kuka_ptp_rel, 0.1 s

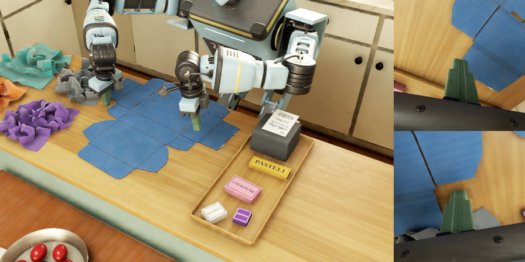R joints 138 34 -109 88 99 -87 -39, 571 -227 13, 0 -15 -99, 100 0 -1, 0. L joints 135 28 -92 84 99 -102 -14, 562 167 90, -2 12 -99, -94 -34 -2, 0. Torso joints 338. Base. Camera 1413 816 987, -60 -46 -65, -60 80 -1

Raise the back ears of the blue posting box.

L: PTP_REL {A1 -1.17, A2 0.08, A3 -0.32, A4 0.31, A5 -1.24, A6 0.73, A7 -3.84}
L: GRIP(0.3)
